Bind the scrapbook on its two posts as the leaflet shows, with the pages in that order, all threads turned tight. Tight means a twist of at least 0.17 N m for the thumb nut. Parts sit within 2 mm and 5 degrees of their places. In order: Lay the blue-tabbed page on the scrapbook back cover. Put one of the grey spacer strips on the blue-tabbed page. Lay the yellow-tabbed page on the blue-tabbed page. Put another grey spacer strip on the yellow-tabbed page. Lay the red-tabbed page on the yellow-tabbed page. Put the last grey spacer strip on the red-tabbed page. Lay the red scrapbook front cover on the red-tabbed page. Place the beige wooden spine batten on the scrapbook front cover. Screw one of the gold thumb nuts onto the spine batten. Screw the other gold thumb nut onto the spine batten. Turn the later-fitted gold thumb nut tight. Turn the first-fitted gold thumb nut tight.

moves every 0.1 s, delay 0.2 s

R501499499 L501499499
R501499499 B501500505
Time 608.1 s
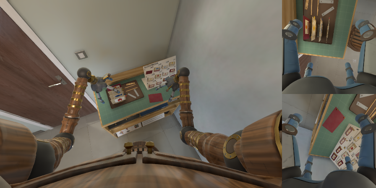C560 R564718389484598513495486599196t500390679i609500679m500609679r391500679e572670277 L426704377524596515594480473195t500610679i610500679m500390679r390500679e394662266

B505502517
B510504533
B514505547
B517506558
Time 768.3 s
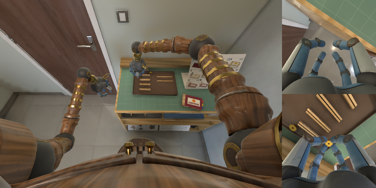C560 R494695414500600500400500501021t500480678i519500677m500520678r480500679e572580357 L427703376525596514594480473039t500530679i530500679m500471679r470500679e395662265

R550496473500474501500t500506497i493499497m499493496r509501495e551490491
R553496472500470500500i492499496m499491496r511501494e551490488
R553496470499467500500t500507496i491499495e550489485
R553496471499465500500e546488484
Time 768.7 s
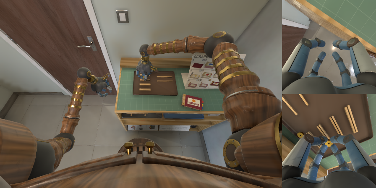C560 R513694405499600501405500468021t500480678i519499678m500520678r480500678e595575353 L426703376525596514594480473039t500530679i530500679m500471679r470500679e395662265

R552497471499464499500t500506497e545487481
R552497471499463499500m499490495e543487479
R551497472499463500500e540486478
R552498472499463500500e537486477
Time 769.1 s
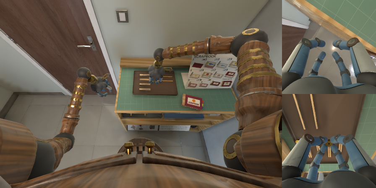C560 R536692392500600501435500424020t500480677i519500677m500520678r481500678e616567344 L426703376525596514594480473039t500530679i530500679m500471679r470500679e394662266

R552498472499463500500e536486475
R552500471499464500500e536487472
R552501471500465499500e531487473
R551503471500466499500e531486471
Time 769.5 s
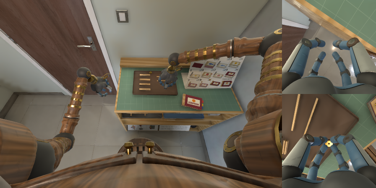C560 R558692380499600500487500401020t500480678i519500677m500520678r481500678e633561333 L426703376525596514594480473039t500530679i530500679m500471679r470500679e394662266

R551504471500468500500e529487470
R547506474500473500500e523488474
R540508477499478500500e518495478
R531507483499484499500e513497484
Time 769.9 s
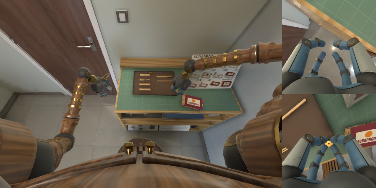C560 R581695368499600500536501407020t500480678i519500677m500520678r481500678e646555320 L426704376524596514594480473039t500530679i530500679m500471679r470500679e394663266

R522507488500490499500e508499490
R510504493500495500500
R502500497
Rt500504498i495500498m499494497r507501497
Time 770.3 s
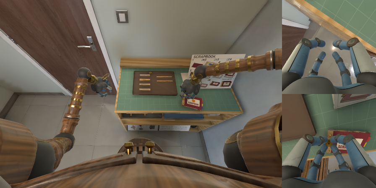C560 R593698362500600500556500417020t500480678i519500677m500520678r481500678e650554314 L426704376524596514594480473039t500530679i530500679m500471679r470500679e394662266

R499499499500500499500
hold
hold
hold
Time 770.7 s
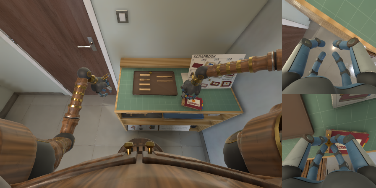C560 R593698361500600500556500417021t500480678i520500678m500520678r480500678e650554314 L426704376524596514594480473039t500530679i530500679m500471679r470500679e394662266

hold
R499499499
R498499499
hold
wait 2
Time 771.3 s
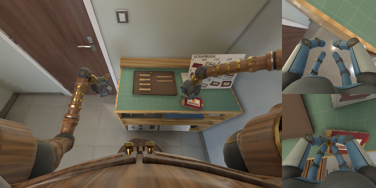C560 R593698361500600500556500417021t500480678i520500678m500520678r480500678e650554314 L426704376524596514594480473039t500530679i530500679m500471679r470500679e394662266

R500500504
R501500509
R501500511
R501500511
R500501506
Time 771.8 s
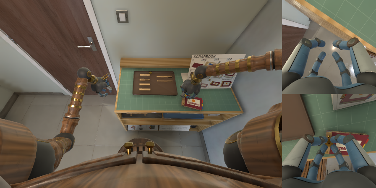C560 R594699364500600500556500417021t500480678i520500678m500520678r480500678e649555315 L426704376524596514594480473039t500530679i530500679m500471679r470500679e394662266

R500502501
R499503498
R499503499
R499504499
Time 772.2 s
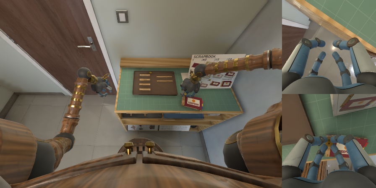C560 R594700367500600500556500417021t500480678i520500678m500520678r480500678e648556316 L426704376524596514594480474039t500530679i530500679m500471679r470500679e394662266

R500504499
R500502499
hold
hold
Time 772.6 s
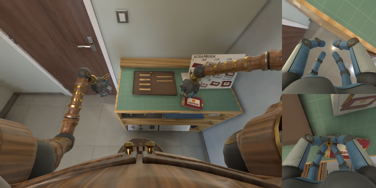C560 R594702367500600500556500417021t500480678i520500678m500520678r480500679e648558316 L426704376524596514594480473039t500530679i530500679m500471679r470500679e394662266

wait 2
R499499499500520500500e509518489
R499499499500540500500
R500500499501547500500i494500497m498492496r508500496
R500499499501547500500t500505497i493500496r509500495
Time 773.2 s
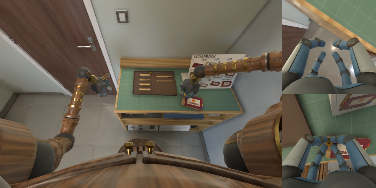C560 R594701367500600499537500407021t500480678i520499678m501520678r480501678e652562312 L426703376524596514594480474039t500530679i530500679m500471679r470500679e394662266

R499499499500547500500t500506497i491500496m497490495r510500495
R499500499500548500500
R500499499500548500500i491501496e504514492
R500499499500547500500
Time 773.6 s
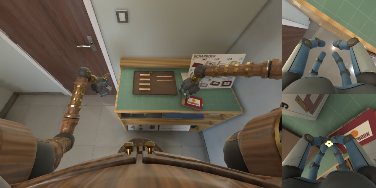C560 R594701367500600500467500406021t500480677i520499678m501520678r481501678e655570307 L426703376524596514594480473039t500530679i530500679m500471679r470500679e394662266

R500499499500547500500m498490495r510500494
R499499498500547500500
R499499498500547500500e502519491
R499499499500548500500
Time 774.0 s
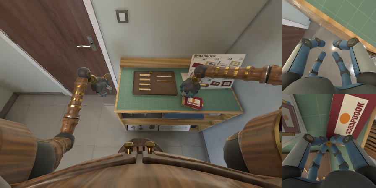C560 R594701367500600500412500452020t500480678i519500678m500520678r480500678e657577302 L426703376524596514594480473039t500530679i530500679m500471679r470500679e394662266

R499500499500547499500e500517494
R499499499500547499500
R499499499500547500500
R499499499501547500500e500522489
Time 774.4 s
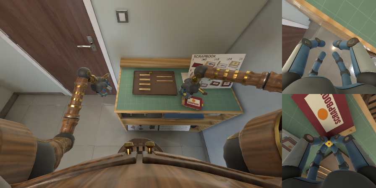C560 R594701367500600500402500522020t500480678i519500678m500520678r480500678e658585298 L426703376524596514594480473039t500530679i530500679m500471679r470500679e394662266

R500499499500548500500
R499499499500548500500e497522491
R499499499500547500500
R498500499500547500500e496523490
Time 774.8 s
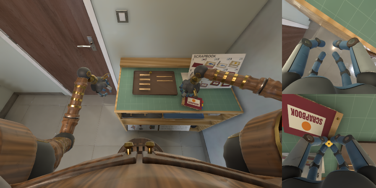C560 R594701367500600500443500582020t500480678i519500678m500520678r480500678e658594292 L426703376524596514594480474039t500530679i530500679m500471679r470500679e394662266

R499500499500547499500
R499499499500547499500
R499499499501548500500e493525489
R499499499501548500500
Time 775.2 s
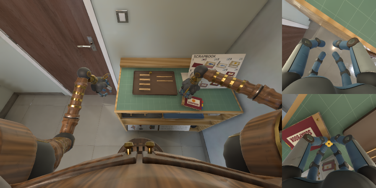C560 R594702367500600499511501599020t500480678i519500678m500520678r480500678e656606287 L426703376524596514594480473039t500530679i530500679m500471679r470500679e394662266

R499499499500547500500
R498499499500547500500e488527492
R499500499500547499500
R499500499500547499500e486527492
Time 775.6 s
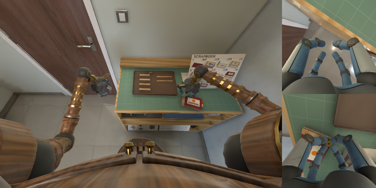C560 R594702367499600500575501567020t500480678i519500678m500520678r480500678e652617281 L426703376524596514594480473039t500530679i530500679m500471679r470500679e394662266

R499499499500547500500
R499499499500547500500i491499495m499490495r510500495e483527491
R499500500500548499500
R499500500500544499500e480525494
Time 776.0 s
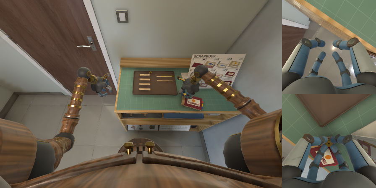C560 R594701367499600499600501500020t500480678i519500678m500520678r480500678e645629276 L426703376524596514594480474039t500530679i530500679m500471679r470500679e394662266

R499499499501527499500
R499499499501509499500
R499499499500501500500i494500497m498492496r508500497
Rt500504498i496500498m499493497r507500497
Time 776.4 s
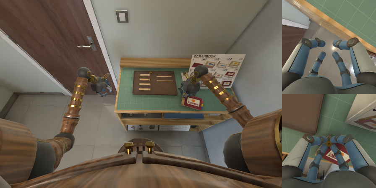C560 R594702367500600500587500451020t500480678i519500678m500520678r480500678e640637273 L426703377524596514594480473039t500530679i530500679m500471679r470500679e394662266

hold
Rt500503498i496500498m499495497r505500497
Rt500501499i498500499m500498499r502500499
Rt500499500i500500499m500501500r499500500
Rt500499500i501500500m500501500r499500500
Rt500498500i502500500m500502500r498500500
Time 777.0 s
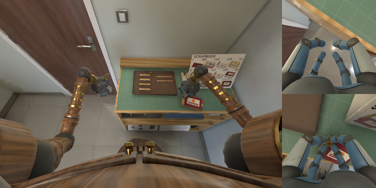C560 R594702367500600500587500451024t500478678i521500678m501522679r478500678e640637273 L426703377524596514594480473039t500530679i530500679m500471679r470500679e394662266

Rt500498500i502500500m500502500r497500500
Rt500496500i505500500m500505500r495500500
Rt500496500r495500500
Rt500496501i504500501
Ri503500501
hold
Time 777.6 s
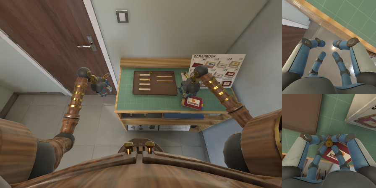C560 R594702367500600500587500451034t500473678i526500678m501527679r473500678e640637273 L426703377524596514594480473039t500530679i530500679m500471679r470500679e394662266

R500497499
R500493499
R500486499
R499480499e505493507
R499477499e506491508
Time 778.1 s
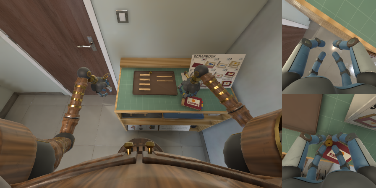C560 R594700367500600500587500451035t500473679i527500679m501527679r473500678e640636274 L426703377524596514594480473039t500530679i530500679m500471679r470500679e394662266

R500478499
R500486499
hold
hold
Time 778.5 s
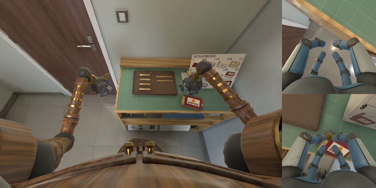C560 R594691367500600500587500451035t500473679i527500679m501527679r473500678e643633275 L426703377524596514594480473039t500530679i530500679m500471679r470500679e394662266

hold
R489500510500492500500t500494500i506500500m499506500r494500500
R478500521500483500500t500493500i507500500m499507500r493500500
R471501529500474499500m500506500e494483544
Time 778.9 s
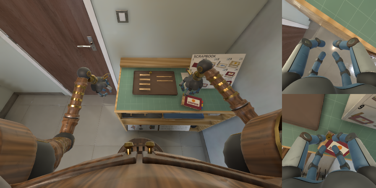C560 R592690369499600500589501455037t500471679i528500679m500528679r472500678e642633278 L426703377524596514594480473039t500530679i530500679m500471679r470500679e394662267

R467501534500468500500e492479550
R465500536501463500500e489478551
R465500535501460500500e486477550
R466500534501458501500e482477547
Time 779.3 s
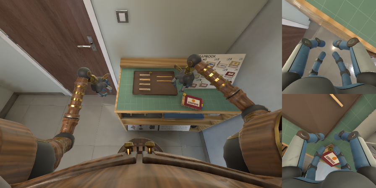C560 R578691383500600499600500500049t500466679i534500679m500534679r466500678e638624298 L426703376524596514594480474039t500530679i530500679m500471679r470500679e394662266

R467500534501458501500e479478544
R467500533501458501500e476479542
R468500533501457501500e474480540
R469500533501457501500e471481538
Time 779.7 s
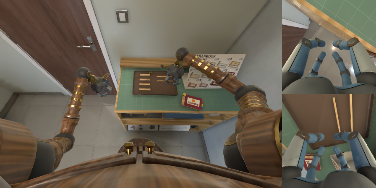C560 R564692398500600499580500560049t500466679i534500679m500534679r466500678e629614319 L426703376524596514594480474039t500530679i530500679m500471679r470500679e394662266

R468500532501458501500e467483536
R467501533501458500500e464483533
R468501534502458500500e460485532
R467500534501458501500e456487530
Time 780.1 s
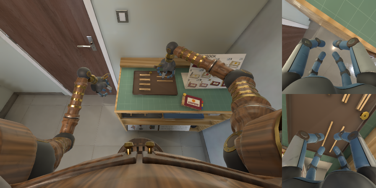C560 R549693413501600499526501596049t500466679i534500679m500534679r466500678e615606335 L426703376524596514594480474039t500530679i530500679m500471679r470500679e394662266

R466500535501459501500e451488528
R466500535501462500500e446490525
R467500534501466500500e442492522
R472501529502473500500e447493517
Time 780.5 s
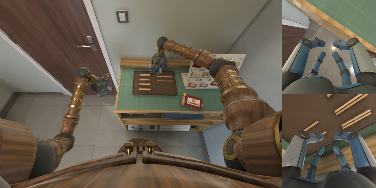C560 R534693429500600499465501594049t500466679i534500679m500534679r466500678e594600347 L426703376524596514594480474039t500530679i530500679m500471679r470500679e394662266

R479500523502481500500
R489499512502490500500
hold
R503499498501500500500
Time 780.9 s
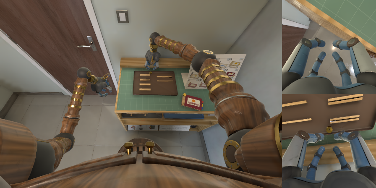C560 R525694439500600499438501579049t500466679i534500679m500534679r466500678e577597352 L427704376525596514594480474039t500530679i530500679m500471679r470500679e395662265

hold
R501500499
hold
hold
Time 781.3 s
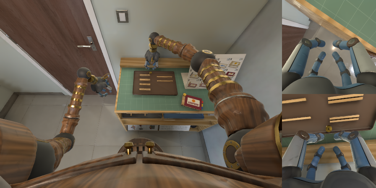C560 R525694439500600500438500579049t500466679i534500679m500534679r466500678e577598352 L426703376524596514594480473039t500530679i530500679m500471679r470500679e394662265

hold
hold
R502499498
R503499498
hold
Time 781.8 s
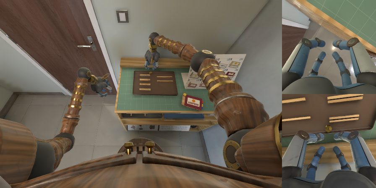C560 R525694439500600500438500579049t500466679i534500679m500534679r466500678e577598352 L426703376525596514594480473039t500530679i530500679m500471679r470500679e395662265

hold
hold
R500508492
R500517487
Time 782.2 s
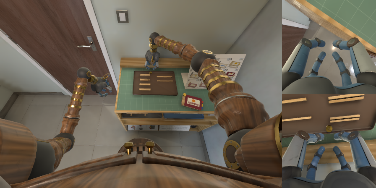C560 R525694439500600500438500579049t500466679i534500679m500534679r466500678e578598352 L426703376525596514594480473039t500530679i530500679m500471679r470500679e395662265

R500521488
R501519493
R501517497
R501512499
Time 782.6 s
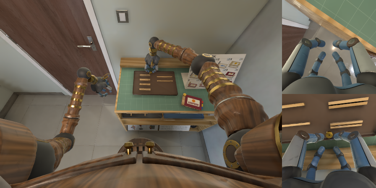C560 R525703435500600500438500579049t500466679i534500679m500534679r466500678e578603350 L426703376525596514594480473039t500530679i530500679m500471679r470500679e394662265

R500506498
hold
hold
R501499499
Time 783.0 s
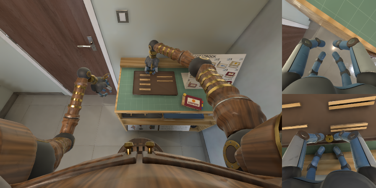C560 R525706435500600500438500579049t500466679i534500679m500534679r466500678e577605349 L426704376525596514594480473039t500530679i530500679m500471679r470500679e395662265

Rt500502500i498500500m500498500r502500500
Rt500504500i495500500m500495500r508500500
Rt500504500r506500500
Rt500504500i495500500m500495500
Rt500504500i495500500m500495500r504500500
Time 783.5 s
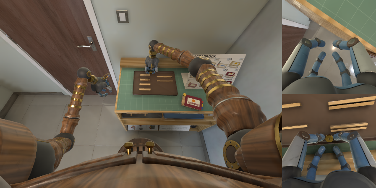C560 R525706435500600500438500579042t500469679i531500679m500530679r471500679e577605349 L426703376525596514594480473039t500530679i530500679m500471679r470500679e395662265

Rt500504500i495500500m500495500
Rt500501499i497500498m500498499r502500499
Rt500502498i495500497m500498498r502500498
Rt500504498i494499497m500496498r504500498
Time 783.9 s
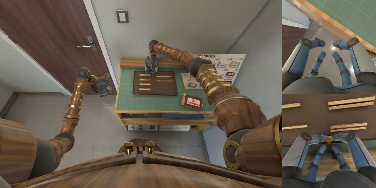C560 R525706435500600500438500579034t500472679i528501679m500525679r475500679e577605350 L426703376525596514594480473039t500530679i530500679m500471679r470500679e395662266

Ri495498499
hold
hold
R501498498
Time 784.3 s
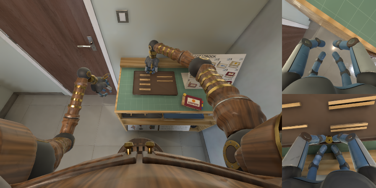C560 R525706435500600500438500579029t500473678i526502679m500522677r478500677e577605349 L426703376525596514594480474039t500530679i530500679m500471679r470500679e395662265

R501495498
R501491499
R501487499e501492503
R500483498
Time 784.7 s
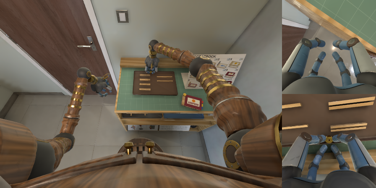C560 R525705435500600500438500579029t500473678i526502679m500522677r478500676e578604349 L426703376525596514594480473039t500530679i530500679m500471679r470500679e395662265

R501479499i496496498
R501478499
R501486499
hold
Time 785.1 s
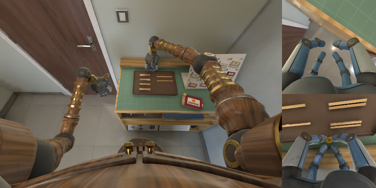C560 R525696435500600500438500579029t500473678i526502679m500522677r478500676e582599351 L426703376525596514594480473039t500530679i530500679m500471679r470500679e394662266

hold
hold
hold
hold
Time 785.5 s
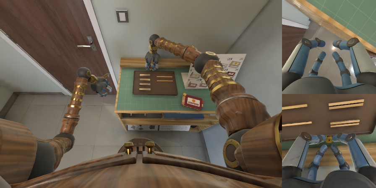C560 R525695435500600500438500579029t500473678i526501679m500522677r478500676e582599351 L426703376525596514594480473039t500530679i530500679m500471679r470500679e394662266

R500499498
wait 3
R508499487500492501500
R516498474500483501500
R524498465500475500500e543500487
R527497460500468500500e545498485
